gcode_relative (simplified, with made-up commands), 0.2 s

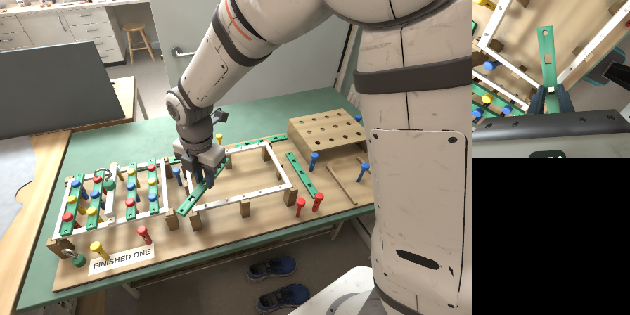R 493 111 163, -1 0 -100, -86 -51 0, 22. Base. Camera 104 222 632, 63 -33 -70, -49 -87 -3

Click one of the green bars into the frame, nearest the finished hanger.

G91 G1 X33.5 Y-2.5 Z-3.5 A0.0 B0.2 C21.0 S12.2
